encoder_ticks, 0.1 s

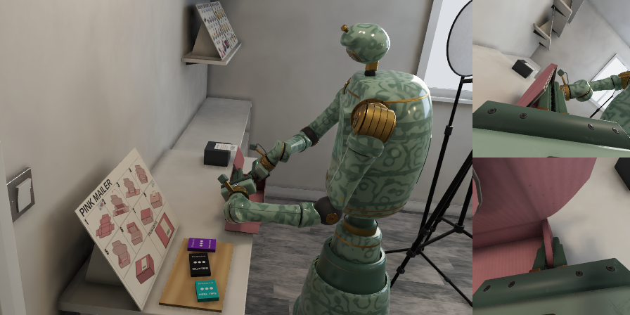R joints 39 23 -70 108 27 -98 97, 475 -59 828, 69 4 -73, 9 -100 4, 9. L joints 18 -1 16 85 136 -116 -18, 466 119 949, 18 -96 19, -89 -8 45, 4. Torso joints 336. Base. Camera 269 1468 1551, 14 -92 -37, -98 -18 7
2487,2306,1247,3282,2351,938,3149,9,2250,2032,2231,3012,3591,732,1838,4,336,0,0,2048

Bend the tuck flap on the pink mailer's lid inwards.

2487,2301,1238,3273,2335,930,3148,5,2197,2050,2201,3110,3538,838,2072,22,336,0,0,2048
